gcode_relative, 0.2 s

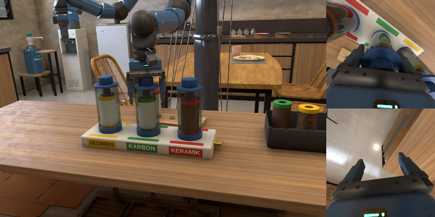R 621 -149 294, 0 0 -100, 0 100 0, 94. L 459 611 156, 0 0 -100, 96 -29 0, 86. Base. Camera 733 1419 409, -35 -88 -32, -92 39 -4

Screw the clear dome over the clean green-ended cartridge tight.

T2 G91 G1 X0.8 Y0.1 Z0.1 A0.0 B0.0 C0.0 S93.7
